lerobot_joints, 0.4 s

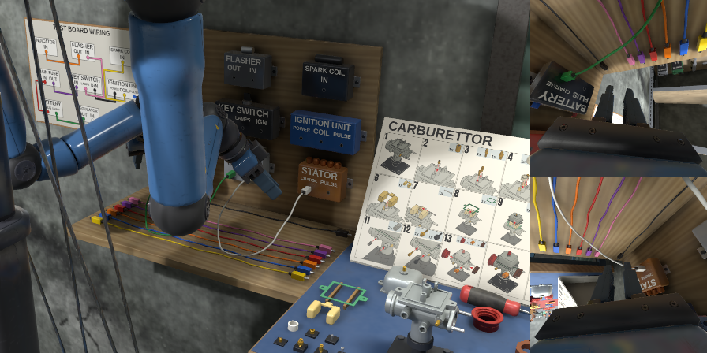R joints -24 4 103 -38 -90 71, 528 -162 131, 47 -46 -76, 77 63 9, 21. L joints -18 4 102 -36 -89 67, 536 205 128, 43 48 -76, -79 61 -6, 21. Torso joints 737. Base. Camera -676 -776 677, 83 44 -36, 47 -88 2
{"right_j1.pos": -24.5, "right_j2.pos": 4.2, "right_j3.pos": 103.1, "right_j4.pos": -37.7, "right_j5.pos": -90.0, "right_j6.pos": 71.2, "right_grip.pos": 22, "left_j1.pos": -18.2, "left_j2.pos": 4.5, "left_j3.pos": 102.4, "left_j4.pos": -36.3, "left_j5.pos": -88.6, "left_j6.pos": 66.7, "left_grip.pos": 22, "t1.pos": 737.0, "forward.pos": 0.0, "left.pos": 0.0, "turn_left.pos": 0.0}

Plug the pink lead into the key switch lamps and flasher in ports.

{"right_j1.pos": -18.9, "right_j2.pos": 8.4, "right_j3.pos": 96.4, "right_j4.pos": -39.9, "right_j5.pos": -95.2, "right_j6.pos": 81.8, "right_grip.pos": 18, "left_j1.pos": -17.6, "left_j2.pos": 9.7, "left_j3.pos": 93.8, "left_j4.pos": -40.0, "left_j5.pos": -94.6, "left_j6.pos": 81.5, "left_grip.pos": 18, "t1.pos": 736.9, "forward.pos": 0.0, "left.pos": 0.0, "turn_left.pos": 0.0}
